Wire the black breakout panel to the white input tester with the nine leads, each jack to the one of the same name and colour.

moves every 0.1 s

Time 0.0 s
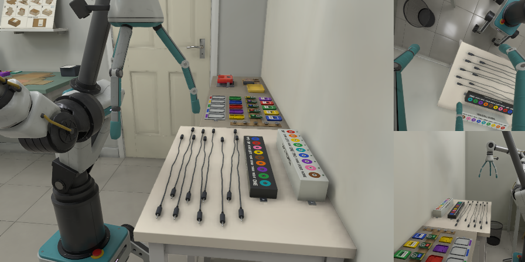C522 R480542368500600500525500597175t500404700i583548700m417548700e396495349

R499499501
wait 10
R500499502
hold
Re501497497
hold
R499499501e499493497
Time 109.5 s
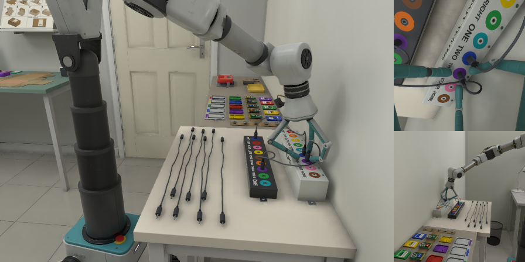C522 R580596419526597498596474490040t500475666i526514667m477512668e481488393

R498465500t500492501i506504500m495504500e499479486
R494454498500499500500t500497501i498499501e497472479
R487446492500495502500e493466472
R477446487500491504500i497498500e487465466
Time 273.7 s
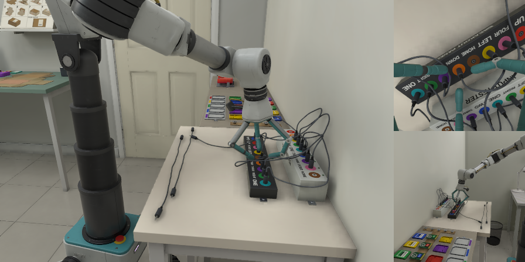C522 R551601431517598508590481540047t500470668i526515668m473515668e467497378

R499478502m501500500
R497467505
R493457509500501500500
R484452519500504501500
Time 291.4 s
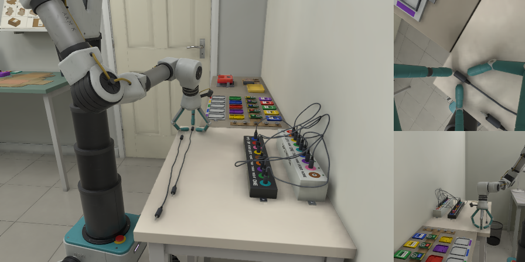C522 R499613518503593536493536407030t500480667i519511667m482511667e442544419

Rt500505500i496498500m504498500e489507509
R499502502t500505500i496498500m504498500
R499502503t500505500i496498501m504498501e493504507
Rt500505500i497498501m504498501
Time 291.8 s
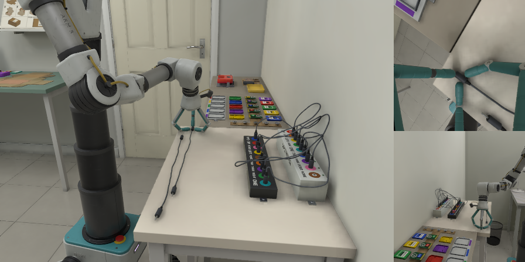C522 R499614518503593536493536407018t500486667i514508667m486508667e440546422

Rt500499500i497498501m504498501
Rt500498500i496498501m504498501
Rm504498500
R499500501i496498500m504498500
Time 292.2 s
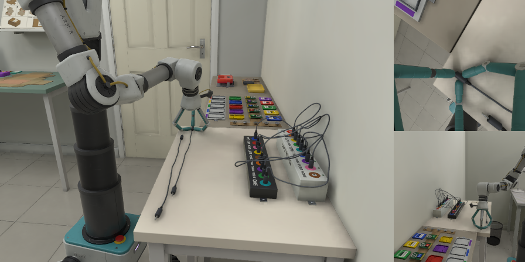C522 R499614518503593536493536407013t500485667i512506667m490505667e439546422

R499498502t500502499i498499499m502499499e497502502
R499494502t500506497i494497497m506497497e494503505
R499488502t500509495i490495494m510495494e491505508
R499482501t500508495i489495493m511495493e493504506
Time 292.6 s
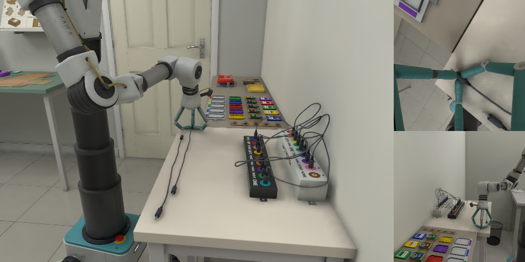C522 R499612519503593536493536407009t500489665i511505667m491504667e437547424

R500477501
R500475501i490496494
R500480501
hold
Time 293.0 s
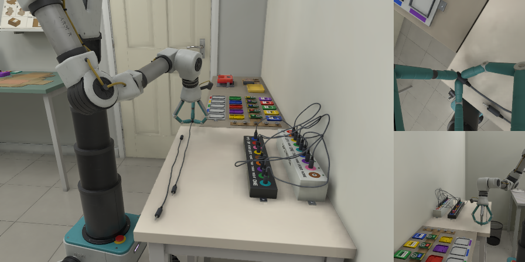C522 R499605519503593536493536407009t500489665i510505666m491504666e437547425

hold
hold
hold
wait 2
R500487501498496500500
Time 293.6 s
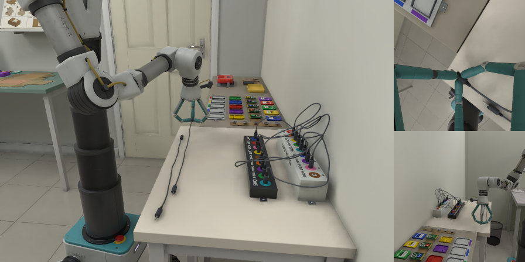C522 R499605519503593536493536407009t500489665i510505666m491504666e437547425

R500475499495491500500
R504463496492485500500
R508458490490481500500e541479501
R514459482488478499500e545474497
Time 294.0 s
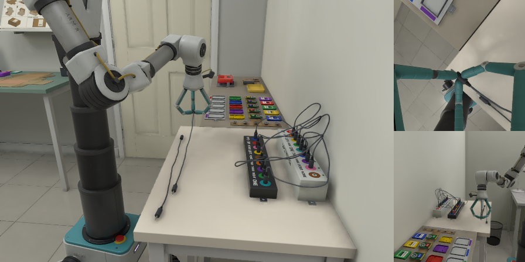C522 R500595516498596528507528404009t500489665i510505666m491504666e444544426

R519463475487477499500e545471494
R523470470487476498500e542470491
R527476467488476497500
R529481464488476496500
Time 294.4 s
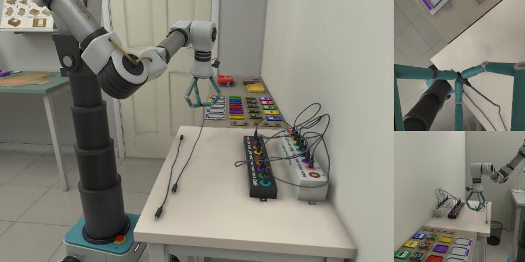C522 R507586506495599515532515406009t500489665i510505666m491504666e457535423

R530485462488477496500
R531488462488477495500
R533490463489477494500
R535491464489476493500
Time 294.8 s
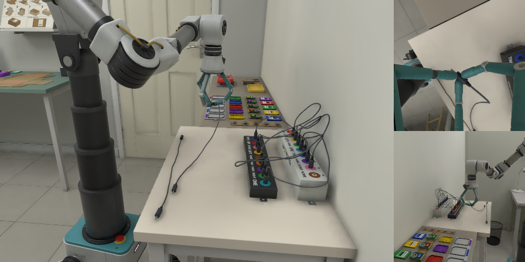C522 R518582493499600502555502416009t500489665i510505666m491504666e466527419

R538492468490476493500e522472484
R540492479490477492500e523472492
R541492491491478492500
R535494505493481492500
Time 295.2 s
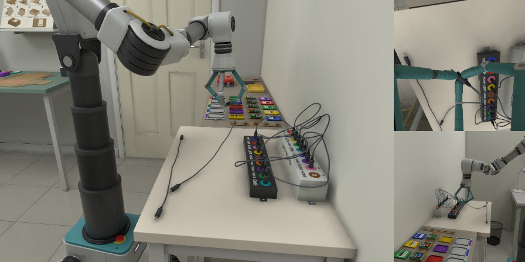C522 R531580486508599493573489433009t500489665i510505666m491504666e473519416

R527496514494484493500
R517498515
R508499510498494497500
hold
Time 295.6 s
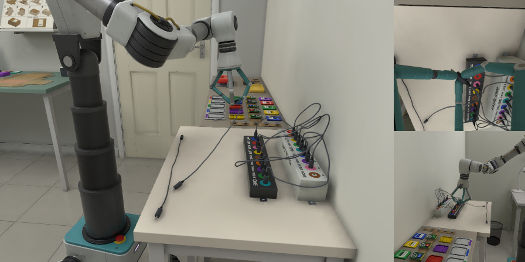C522 R537580489514599490580483442009t500489665i510505666m491504666e477515420

hold
hold
hold
R499499501
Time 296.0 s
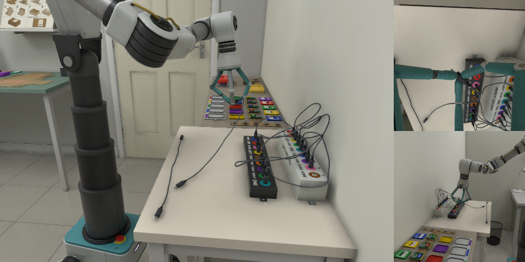C522 R537580489514599490580483442009t500489665i510505666m491504666e477515420

hold
hold
hold
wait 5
R503499492499498499500
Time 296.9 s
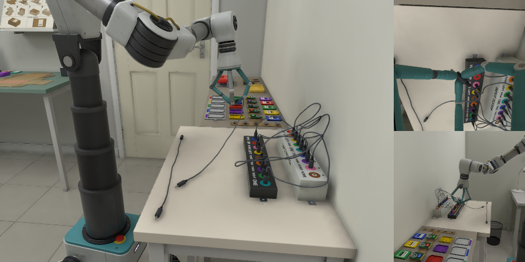C522 R537580489514599490580483442009t500489665i510505666m491504666e477515420

R506500482498496497500
R511501469496492494500
R514501459495489492500
R518502450493486490500e492490457
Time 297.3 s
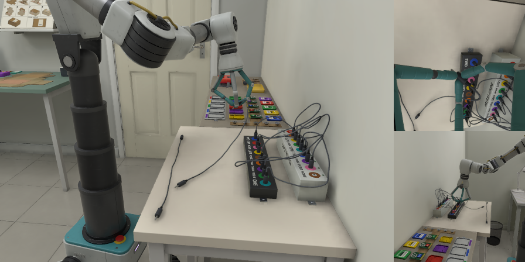C522 R540580481519597488583477448009t500489665i510505666m491504666e476514414

R521502445493484488500e489488451
R522504441493483487500e485488447
R522505440494483486500e480490446
R522508439494483486500e475492446
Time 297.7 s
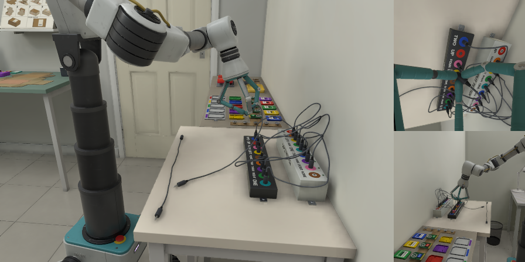C522 R548581463534593486586463465009t500489665i510505666m491504666e472511398

R521513440494482485500e472493449
R520521445495482485500
R518528452496483486500
R513534464497486488500
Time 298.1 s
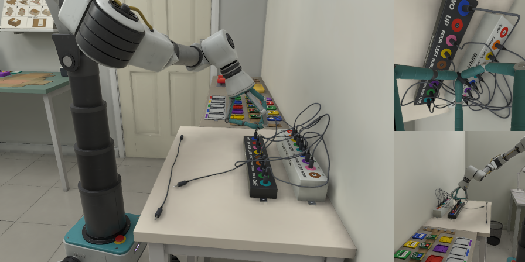C522 R556586446550586489584449483008t500489665i510505666m491504666e463510384

R508537476498489490500
R504534488499492493500
R501529495t500507497i489495495m511495494
R500518499
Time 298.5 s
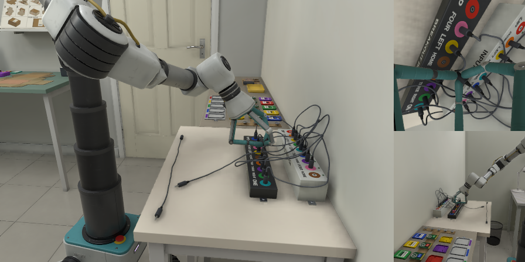C522 R559597440558581493581441492008t500489665i510505666m491504666e457514381

hold
hold
hold
hold
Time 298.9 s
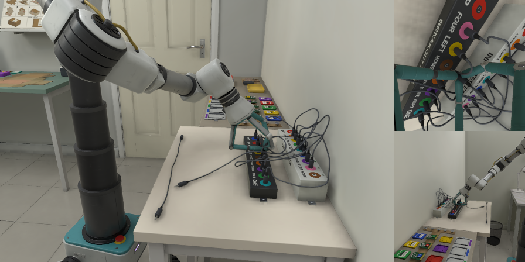C522 R559599439559581494580441493008t500489665i510505666m491504667e456515381

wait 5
R499499501
R499498501e502497498
R498494501e501495496
R496489500e500493494
R491482499e497492490
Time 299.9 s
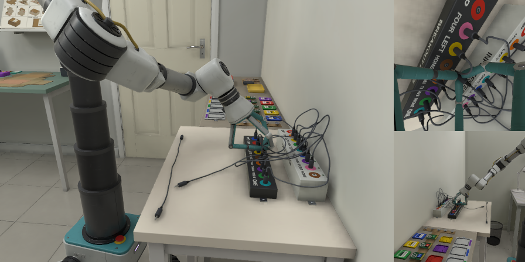C522 R558598439559581494580441493008t500489665i510505666m491504667e456514380

R486479499e494492486
R480482500e491494486
R476490501
R476502503
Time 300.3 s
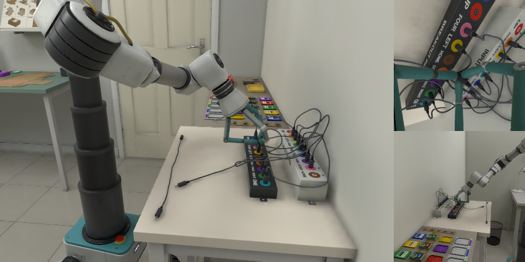C522 R553593439559581494580441493008t500489665i510505666m491504667e454512377

R480513504
R490518505
R501518505
R511513503
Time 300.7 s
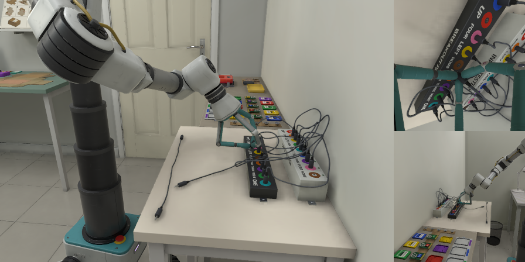C522 R549598440559581494580441493008t500489665i510505666m491504667e451515377

R518507501
R521502499e512497507
R521499499
R518498500
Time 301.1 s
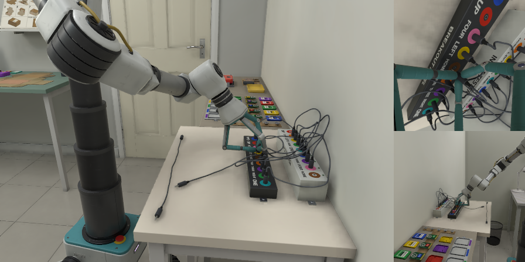C522 R554600440559581494580441493008t500489665i510504666m491503667e454515380

R515497499
R510498499
hold
R502499501
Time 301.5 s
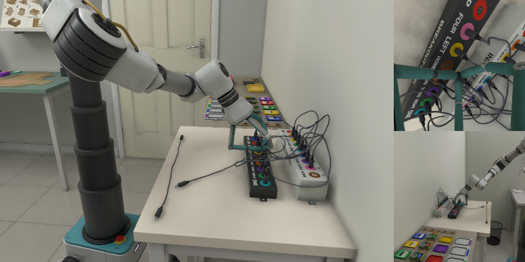C522 R558599439559581494580441493008t500489665i510504666m491504667e456515381

hold
hold
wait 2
R499500501500500502500
R499502501500501503500
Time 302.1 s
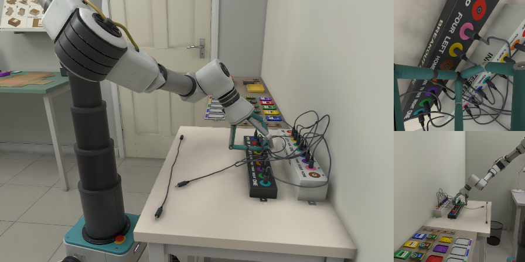C522 R558600439559581494580441493008t500489665i510504666m491504667e456515381

R498504501500501503500
R497505501
R496506501
R496506501500500501500
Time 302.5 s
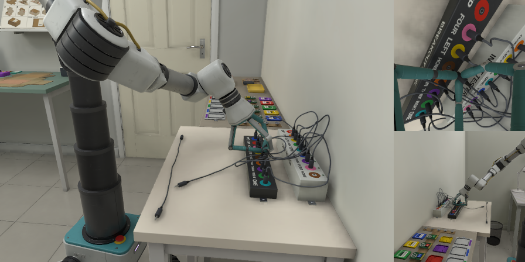C522 R558601439556582493582443492008t500489665i510504666m491504667e457515382

R497505501
R497504501
R498503501
hold
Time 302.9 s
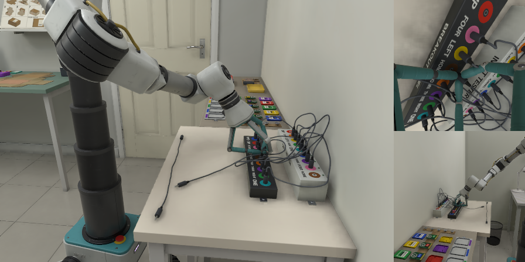C522 R557603439556583494582444492008t500490665i510505667m491504667e457515382

hold
R499500501
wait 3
R499501501
R498502501
R496501501
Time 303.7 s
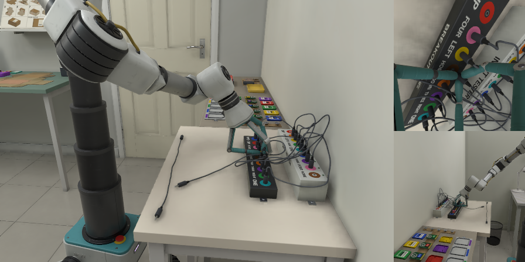C522 R557603440556583494582444492008t500490665i510505667m491504667e456515382

R494500501500500501500
R493499501500500506500
R492499502501500513500e513485500
R494498502502500518500t500506497i488493494m512493493e521480503
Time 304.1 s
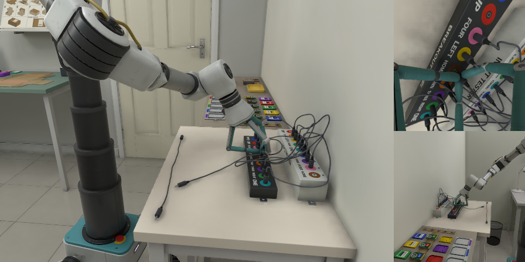C522 R555603439550586494586450492005t500494662i510505667m491504667e457514382

R495499502503501521500e525478507
R496499502503501522500
R496499502503500521500t500503499m513494493
R496501503502500516500i487493493
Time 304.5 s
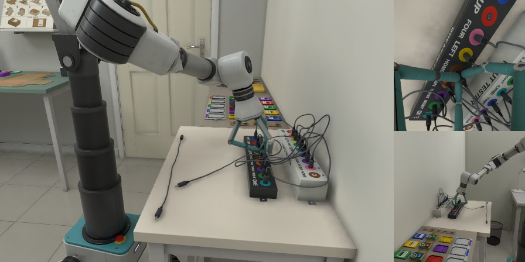C522 R554603440530595497595470490005t500495663i510505667m491504667e465508384

R495504503
R495507503m514494493
R495509502
R495512502
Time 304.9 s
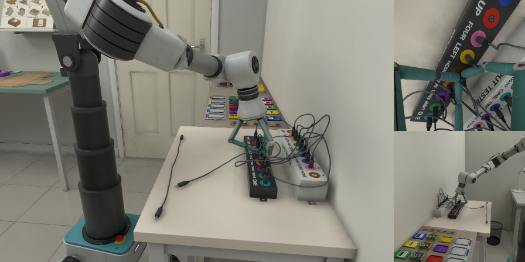C522 R553604440525597497596475490005t500495663i511505667m490504667e467506386

R496512502
R496511501
R496510501
hold
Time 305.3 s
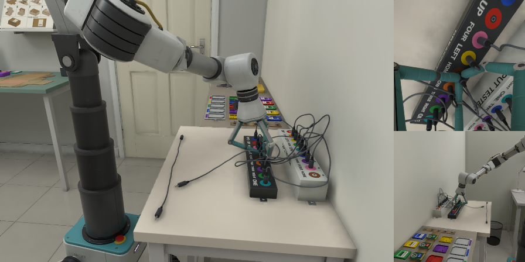C522 R553606440525597497596475490005t500495662i511505667m491505667e467507387

hold
hold
hold
R499502501500500504500i487494494m513493493
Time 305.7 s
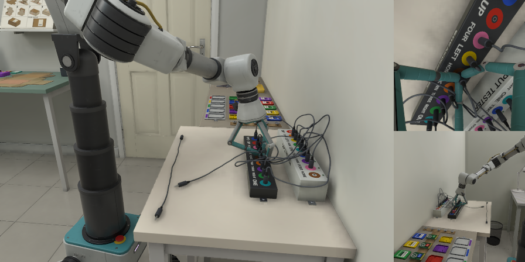C522 R553606440525597497596475490005t500495662i511505667m491505667e467507387

R501499501500500506500t500499501i491496496m509496495
R501497501500500506500t500494503i498500499m501500498
R501496501500500504500t500491505i502503501m497503500
R500492501t500491504i503504501m496504500
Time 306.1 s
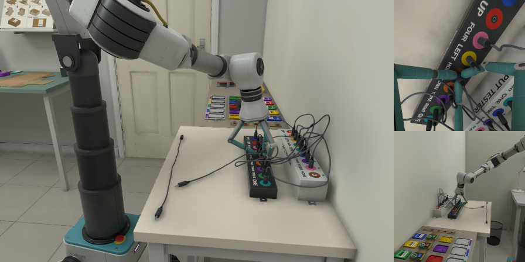C522 R553606440519598498598480490012t500487667i511505667m489505667e469506389

R500487501t500495502i503505501m496505501
R499484501t500499500i503503501
R499484502i501501500m499500500
R499488501i500499500m500499500
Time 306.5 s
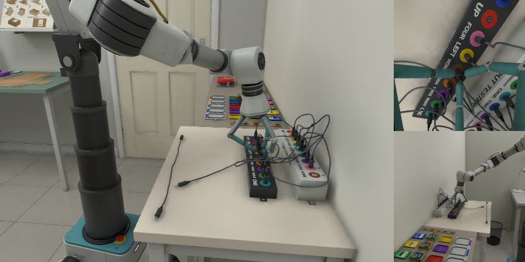C522 R553602440519598498598481490020t500484667i514509668m486508667e469505387

Rm501499500
R499496501
hold
hold
hold
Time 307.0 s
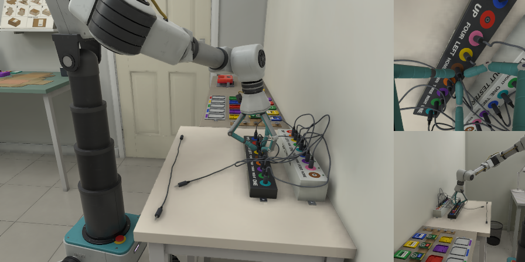C522 R553600440519598498598481490018t500484667i514508668m487508667e470504387

Rt500503500i498499500m502499500
Rt500505500i496497500m504498500
Rt500505500i496497500m504498500
Rt500505500i496498500m504497500
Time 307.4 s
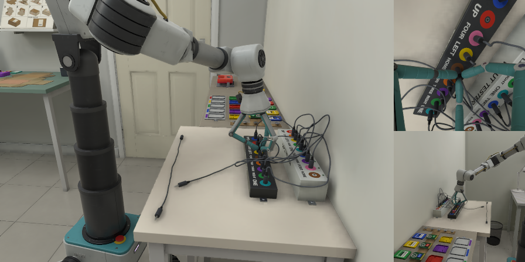C522 R553600440519598498598481490009t500490667i510505667m491506667e470504387

Rt500505500i495498500m504497500
Rt500505500i496498500m504498500
Rt500505500i499500500m504498500
Rt500502499i497498499m503499499
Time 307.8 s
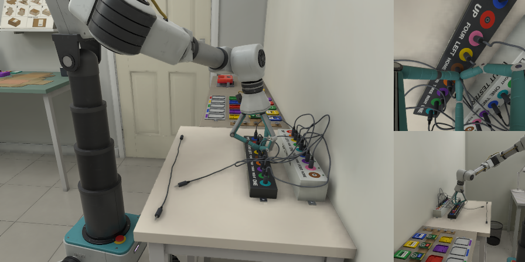C522 R553600440519598498598481490002t500495668i508505668m493504668e470504387

Rt500505496i492495495m507496495
Rt500507495i490494494m509495494
hold
Rm509495495
hold
R498501502
R498503502e501498500
